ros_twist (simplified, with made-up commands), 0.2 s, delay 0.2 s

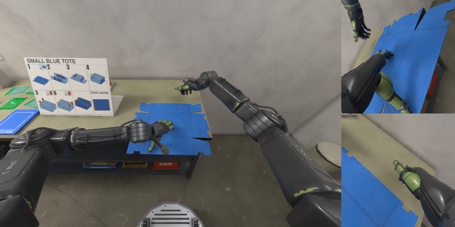R 689 -85 50, -6 24 -97, 96 29 1, 0, tips 65 96 80, 23 81 105, 5 85 112, -13 79 106, -31 70 92. L 431 44 -4, 11 8 -99, -78 63 -3, 96, tips 15 36 106, 21 -130 107, 4 -131 108, -13 -131 104, -30 -124 85. Base. Head 0 46. Camera 103 0 520, 70 0 -72, 0 -100 0

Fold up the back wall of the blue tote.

right_twist: {linear: {x: -0.003, y: 0.038, z: -0.048}, angular: {x: 0.00, y: 0.00, z: -0.04}}
right_gripper: {position: 0.000}
right_thumb: {thumb_x: 0.000, thumb_y: 0.000, thumb_z: 0.000}
right_index: {index_x: 0.000, index_y: 0.000, index_z: 0.000}
right_middle: {middle_x: 0.000, middle_y: 0.000, middle_z: 0.000}
right_ring: {ring_x: 0.000, ring_y: 0.000, ring_z: 0.000}
right_little: {little_x: 0.000, little_y: 0.000, little_z: 0.000}
left_twist: {linear: {x: 0.003, y: 0.001, z: -0.004}, angular: {x: -0.01, y: -0.41, z: 0.00}}
left_gripper: {position: 0.096}
left_thumb: {thumb_x: 0.000, thumb_y: 0.000, thumb_z: 0.000}
left_index: {index_x: 0.000, index_y: 0.000, index_z: 0.000}
left_middle: {middle_x: 0.000, middle_y: 0.000, middle_z: 0.000}
left_ring: {ring_x: 0.000, ring_y: 0.000, ring_z: 0.000}
left_little: {little_x: 0.000, little_y: 0.000, little_z: 0.000}
cmd_vel: {linear: {x: 0.000, y: 0.000}, angular: {z: 0.00}}
head: {pan: 0.00, tilt: 0.00}
